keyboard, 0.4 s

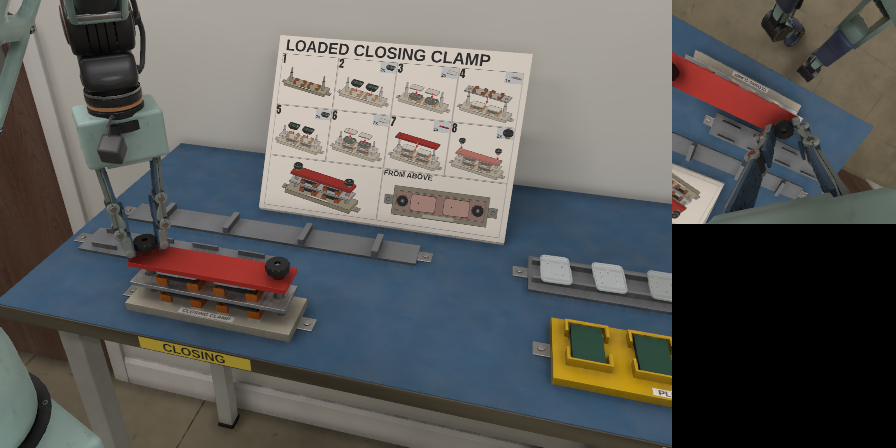R -260 444 663, -1 100 0, -89 0 -46, 30. Base. Camera 549, 0 54 84, 100 0 0

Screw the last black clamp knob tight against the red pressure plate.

> r1 e49 x7
